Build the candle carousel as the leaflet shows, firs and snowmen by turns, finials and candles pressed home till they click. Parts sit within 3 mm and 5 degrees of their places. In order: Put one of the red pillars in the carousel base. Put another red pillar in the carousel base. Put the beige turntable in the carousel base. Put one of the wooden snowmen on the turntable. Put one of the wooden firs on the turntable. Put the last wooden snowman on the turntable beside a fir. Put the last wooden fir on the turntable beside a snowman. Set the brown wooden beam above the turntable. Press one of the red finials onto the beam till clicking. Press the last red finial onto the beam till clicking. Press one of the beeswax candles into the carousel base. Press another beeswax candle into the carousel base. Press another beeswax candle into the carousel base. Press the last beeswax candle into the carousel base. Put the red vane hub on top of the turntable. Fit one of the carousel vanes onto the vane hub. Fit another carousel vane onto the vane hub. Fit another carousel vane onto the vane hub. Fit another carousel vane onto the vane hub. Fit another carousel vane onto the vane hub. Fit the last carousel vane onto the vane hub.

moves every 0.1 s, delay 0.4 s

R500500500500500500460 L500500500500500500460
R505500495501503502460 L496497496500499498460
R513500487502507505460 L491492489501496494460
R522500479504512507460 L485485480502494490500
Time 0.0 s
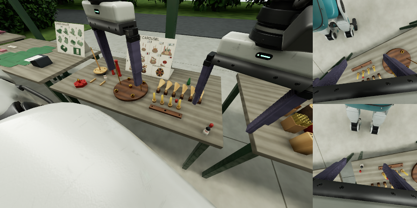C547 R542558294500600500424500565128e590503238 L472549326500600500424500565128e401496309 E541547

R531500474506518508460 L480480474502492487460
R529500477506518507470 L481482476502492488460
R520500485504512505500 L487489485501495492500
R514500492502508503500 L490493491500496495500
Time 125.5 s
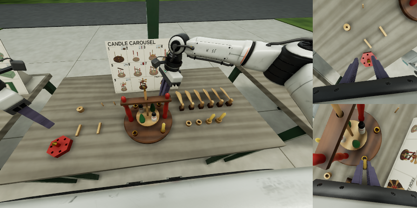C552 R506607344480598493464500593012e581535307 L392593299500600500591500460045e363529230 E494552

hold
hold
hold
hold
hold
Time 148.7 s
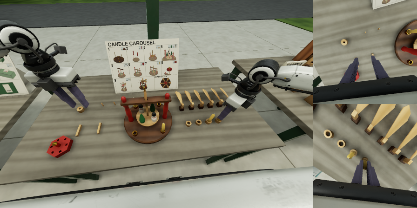C552 R582617320500600499580500560012e630532265 L415593321500600500600500501045e373521259 E494552

R466483526
R458486529e470483541
R454489528
R451491525
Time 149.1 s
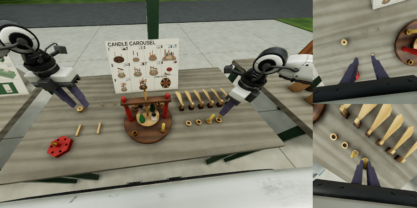C552 R580607322500600500580500560012e629530267 L415593321500600500600500501045e373521259 E494552

R449493522
R448495518
R447496514
R446498510
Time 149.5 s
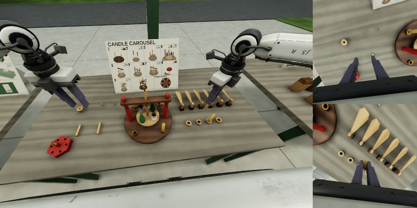C552 R562601334501600499580500560012e616523284 L415593321500600500600500501045e373521259 E494552

R445499507e455496521
R445502503
R446503500501501500500
R452507497
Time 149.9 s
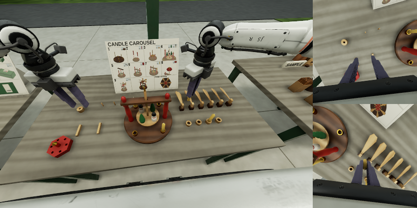C552 R539598342501600499580500560012e598521298 L415593321500600500600500501045e373521259 E494552

R461510496500500501500
R477513497
R491513499
R498508500
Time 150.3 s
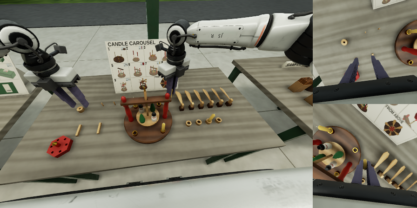C552 R514599344501600499581499559012e578520307 L415593321500600500600500501045e373521259 E494552

hold
R500500500
hold
hold
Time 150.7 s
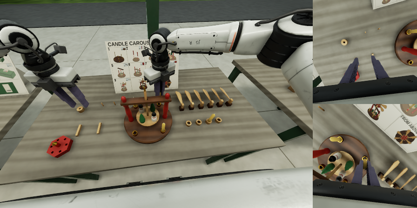C552 R503604343501600499580500559012e568524309 L415593321500600500600500501045e373521259 E494552

R500502500
R500504500
R500506500
R500506500
R501506500
R501506500
